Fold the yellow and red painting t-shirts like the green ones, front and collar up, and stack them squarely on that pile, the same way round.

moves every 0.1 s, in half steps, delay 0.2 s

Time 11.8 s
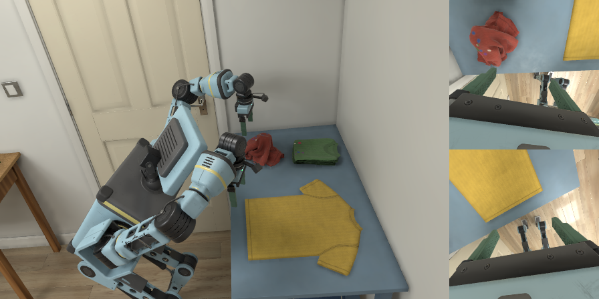C535 R487730507500600500473500404110e440703453 L500726614500600501473501404110e433692646

hold
B500498505
B501493519
B502486537
B503480552
B504477559
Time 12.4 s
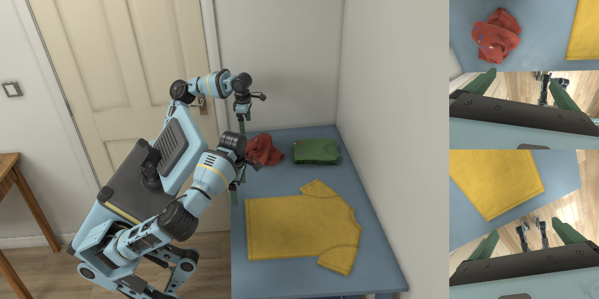C535 R488730510500600500477500403110e442703453 L497727617500600501477501403110e430692647

B504476560
B504479554
B503484542
B502491525
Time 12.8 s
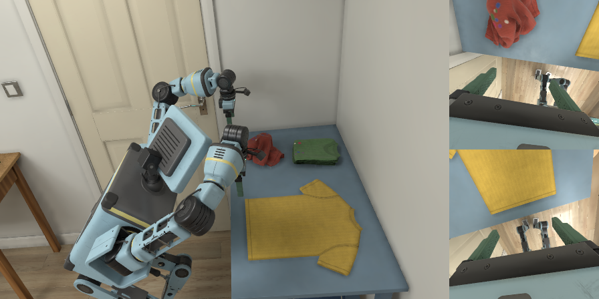C535 R490730522500600500495500400110e455703458 L480726629500600501494501400110e410692646

hold
hold
hold
hold
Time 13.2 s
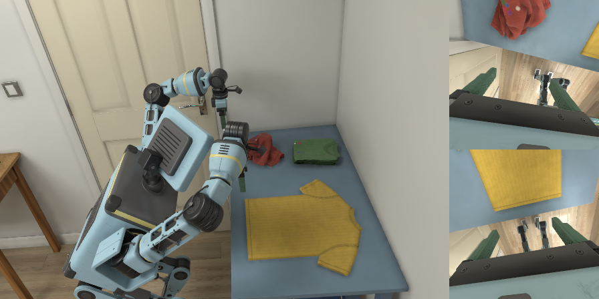C535 R491730526500600500501500400110e461703461 L474726632500600501501501400110e400692645

hold
R500498500 L500498500
R498486500e508504503 L498486500e501496508
R496470500e511498507 L498470500e501484512
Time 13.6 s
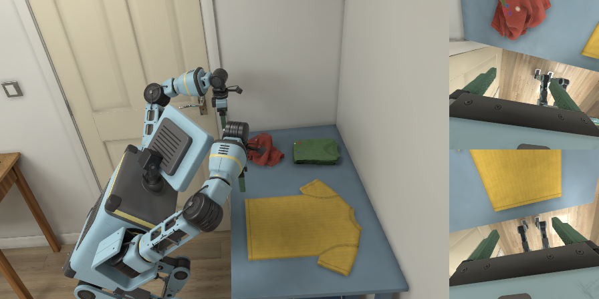C535 R491730526500600500501500400110e461703461 L474726632500600501501501400110e401692645

R498456500e507486511 L498458502500500498500e501472510
R500448500e500476514 L498448500e504466504
R500452500e497470512 L500450500e504464500
R500458500e493464507 L500458500e502464500
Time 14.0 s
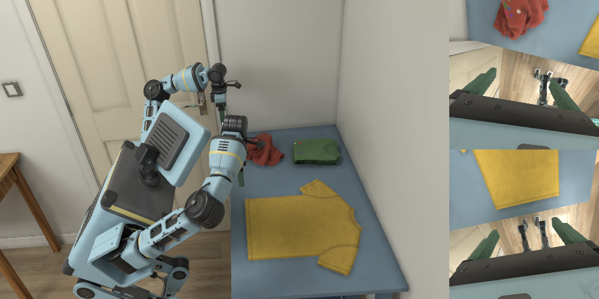C535 R490722526501600501501501400110e462702462 L473719632501600501501501400110e401688646

R500464500e494464503 L500464500e502464500
R502464500e494462503 L502464500e502464500
R502462500e494462503 L502462500e502464500
R502462500e494462503 L502462500e504464500
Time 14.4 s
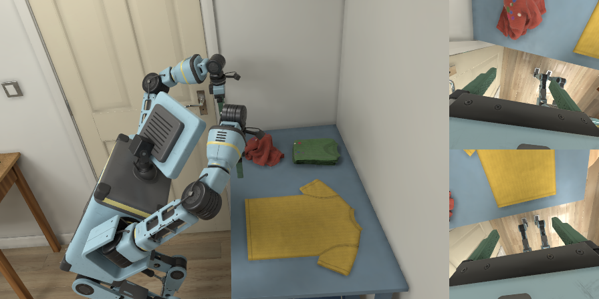C535 R490712526500600501501501400110e461694464 L473709632501600501501501400110e401680647

R502470500e496466502 L502470500e504468502
R502486500e498478498 L502484500500500502500e504480504
hold
hold
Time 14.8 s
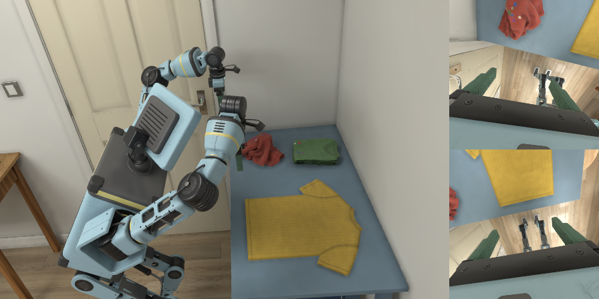C535 R490705526501600500501500400110e459686465 L474701632501600501501501400110e402672647

L500500500
hold
hold
B503500500
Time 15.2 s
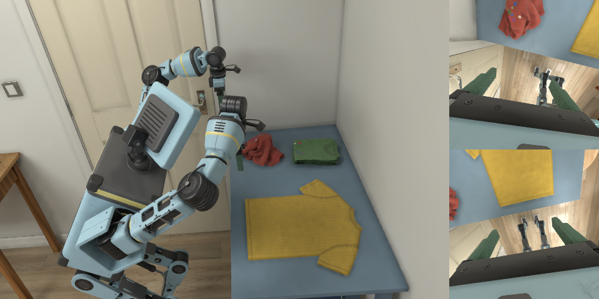C535 R491705526500600500501500400110e460685464 L474702632500600501501501400110e403671647

B513500500
B526500500
B539500499
B550500499
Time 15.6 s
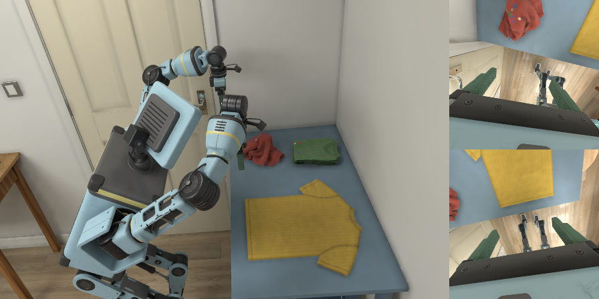C535 R493704526501600500501500400110e462685464 L476701632501600501501501400110e405671647

B557500499
B559500499
B559500499
B556500500
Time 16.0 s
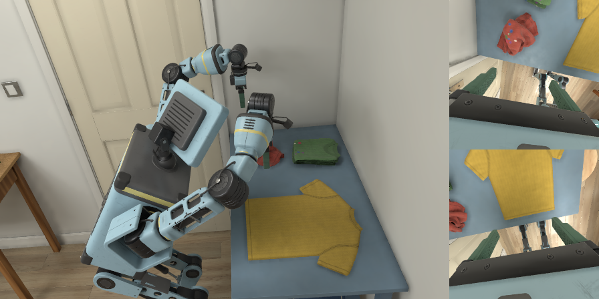C535 R517705526501600501501501400110e482685464 L500702632500600501500501400110e426671647

B550500500
B540500499
B528500499
B515500500
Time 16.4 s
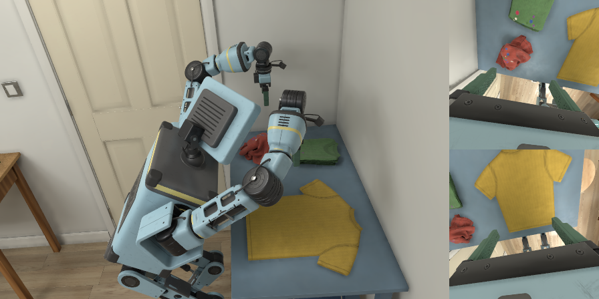C535 R541705525500600501501501400110e507685464 L525702632500600501500501400110e451671647

hold
hold
L496498500
hold
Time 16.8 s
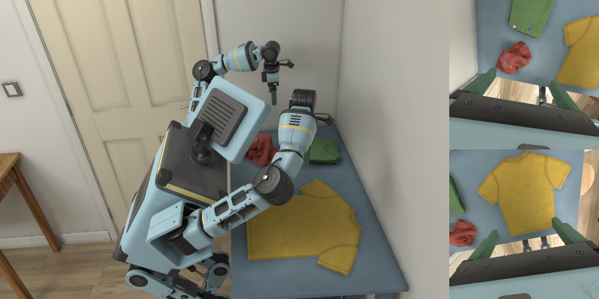C535 R547705525500600500501500400110e515685464 L530702632500600501500501400110e459671647

hold
hold
hold
hold
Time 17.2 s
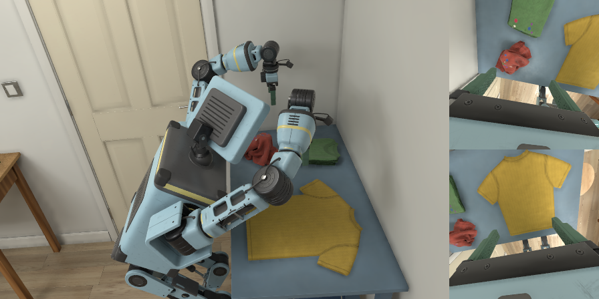C535 R546705525500600500501500400110e515685464 L530702632500600501500501400110e459671647

hold
hold
B500495500
B501487499
B502480498
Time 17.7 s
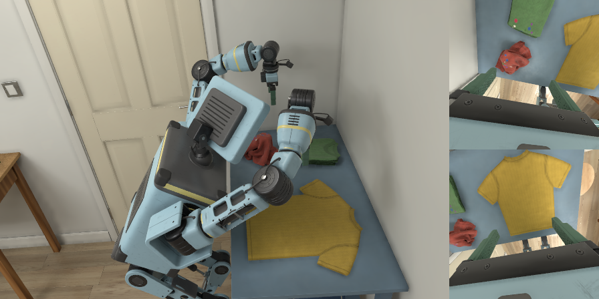C535 R546705525500600500501500400110e515685464 L530702632500600501500501400110e459671647

B502477498
B502481499
B501489499
hold
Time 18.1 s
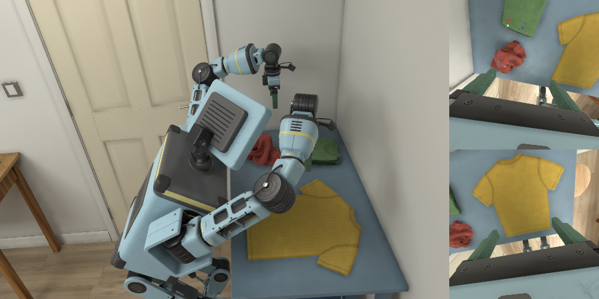C535 R547705514500600501500501400110e515685454 L531701621500600501500501400110e460671637

hold
hold
hold
hold
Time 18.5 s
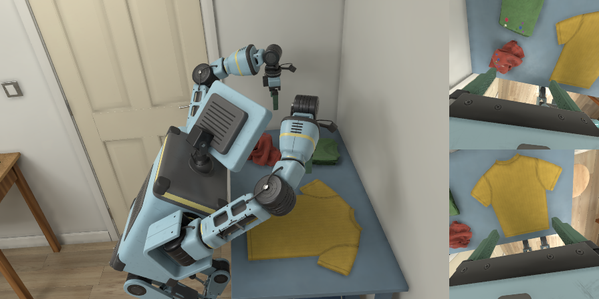C535 R547705515501600500500500400110e515685453 L531702621500600501499501400110e460671636

hold
hold
R505514490500500500496e501500486
R510528479500500500489e499498470
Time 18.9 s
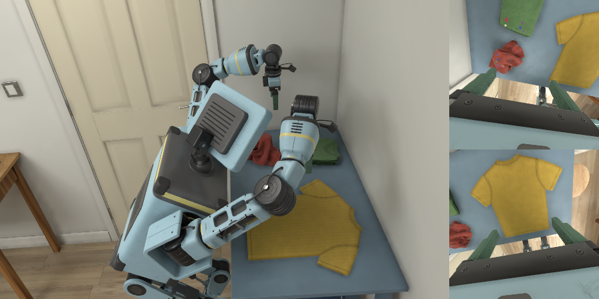C535 R547705514501600500500500400110e515685453 L531701621500600501499501400110e460671636

R518544468e499500456
R520558460500500500491e504510448
R525566452
R528570449500500500492
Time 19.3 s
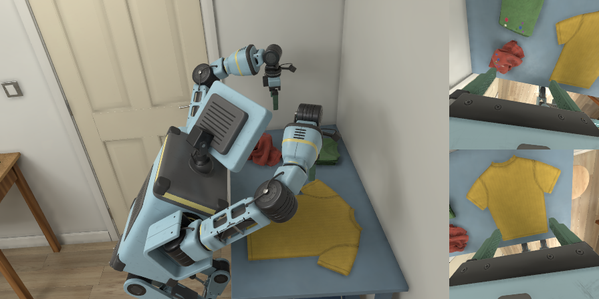C535 R550713509501600500500500400092e515685447 L531701621500600501499501400110e460671636

R528572449
R525572450500500500491
R525572450
R526572448500500500491
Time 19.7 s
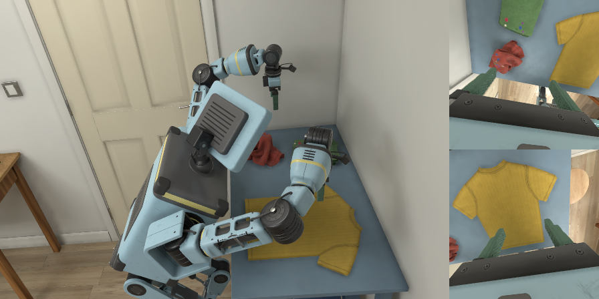C535 R556728498500600500500500400075e518693435 L532701621500600501499501400110e460671636

R526572448
R527572451500500500492e498532462
R527572451
R526570448498500500491
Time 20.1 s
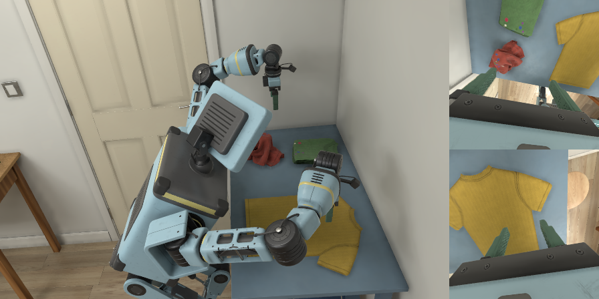C535 R561744487500600501500501400057e519702425 L532701621500600501499501400110e460671636

R526572448
R525572450500502500493
R523568452
R523560456500500500496
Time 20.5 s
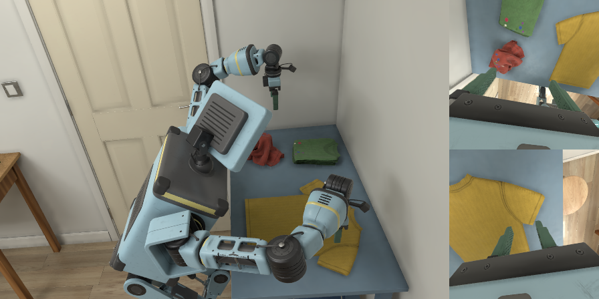C535 R567760476500600500500500400041e518710417 L532701621500600501499501400110e460671636

R518548466
R513536475
R507518487
hold
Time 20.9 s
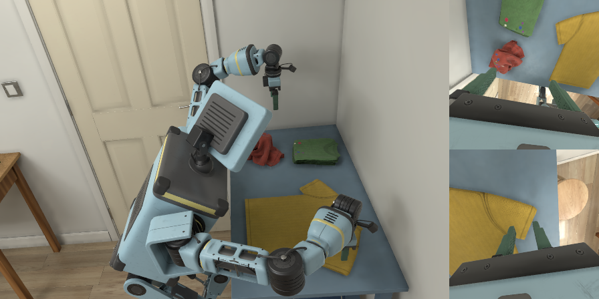C535 R571773467500600500500500400036e517717413 L532701621500600501499501400110e460671636

hold
hold
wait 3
L498500504500498500500
L493502509498494500500
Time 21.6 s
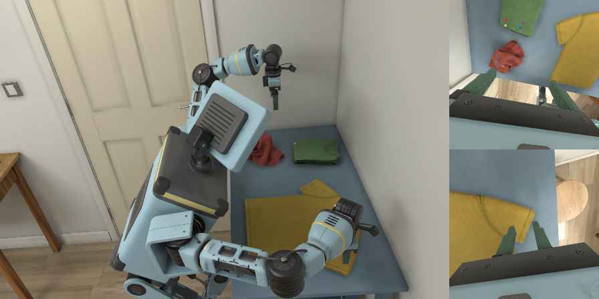C535 R572774466500600500500500400036e517719412 L532701621500600501499501400110e460671636

L491502513496492498500
L488504517496492498500
L486506519496488498500e479508510
L484506522494486497500e475508511
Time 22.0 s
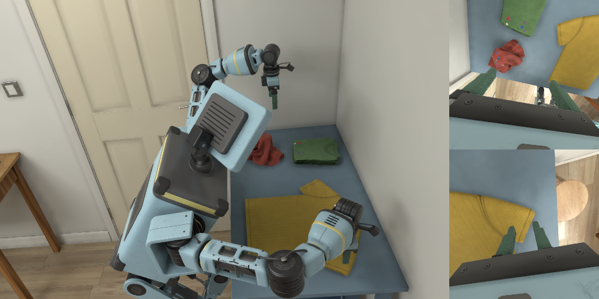C535 R572774466500600500500500400036e517719412 L530702623501600499504499400110e459672638

L481508524494484497500e472514515
L479512526492482497500e472518519
L477516528490482497500e470522521
L477518528490482497500e469526523
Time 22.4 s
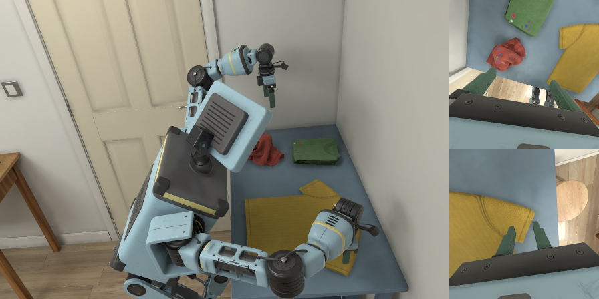C535 R572774466500600500500500400036e517719412 L526704628504600495515495401110e454675641

L477522526488480497500e469532523
L478526522486478499500e469536523
L480530518486478499500e473538523
L480532514486480500500e475542523
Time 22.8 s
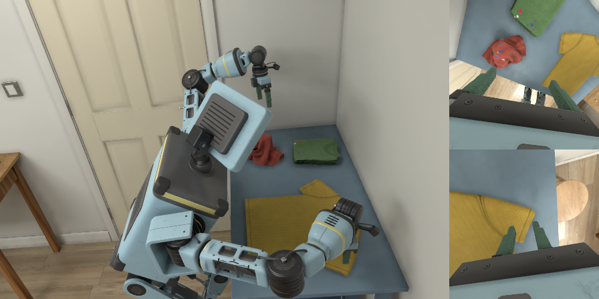C535 R572774466500600500500500400036e517719412 L521708634508599487530485406110e446681646

L483536510484482500500e477548524
L487540505482482500500e481552524
L492542497480482502500
L497544488480484502500
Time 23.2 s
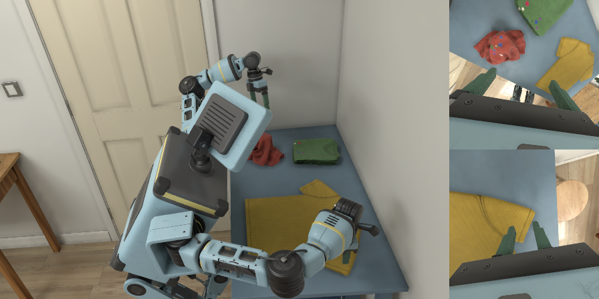C535 R572774466500600500500500400036e517719412 L517716637511597477543474414110e441691651

L500542480480486502500e498558518
L505540470481490504500e508560517
L510540461481494506500e516562516
L518542446479500504500e533564514
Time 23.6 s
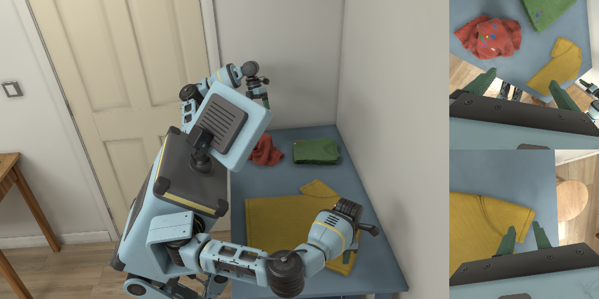C535 R572774466500600500500500400036e517719412 L517725634513592463553462425110e438703656

L526540428477508504500e547570511
L529534417479512504500e560564506
L530524407481516504500e568560499
Re500496498 L527516398486518502500e575548492
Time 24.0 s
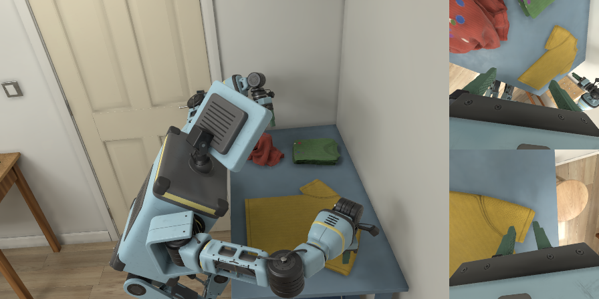C535 R572774466500600500500500400036e517719412 L521734620509585449553452430110e445718659

L521508394490520503500e580534486
L516500391494522503500e580520482
L508496388498524502500e585508475
L500492389502524502500e584500471
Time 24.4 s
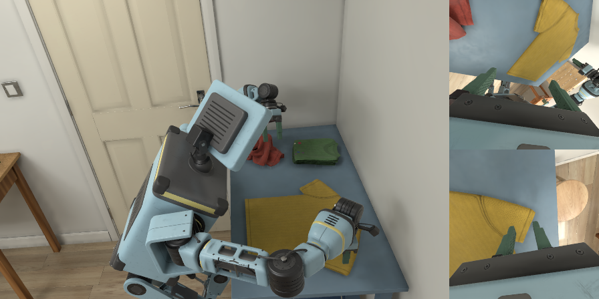C535 R572774466500600500500500400036e517718412 L527738598499580440544447428110e462728657

L493490395504522500500e580492466
L487488400508522499500e577478462
L480490407512522499500e573466458
L475492413514522498500e567460455
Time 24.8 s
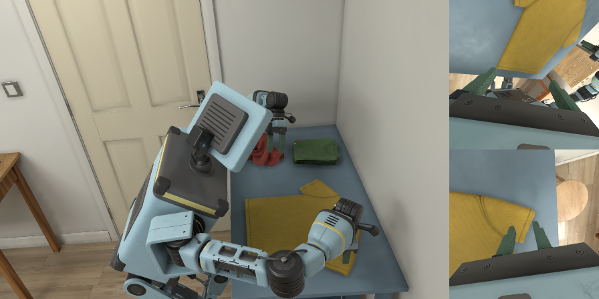C535 R572774466500600500500500400036e517719412 L526736571486582445530450418110e485727648

L472496423517520496500e559456454
Re500496500 L471498433519516496500e551452455
L470500440521514496500e545450453
L467502448521514494500e537450456
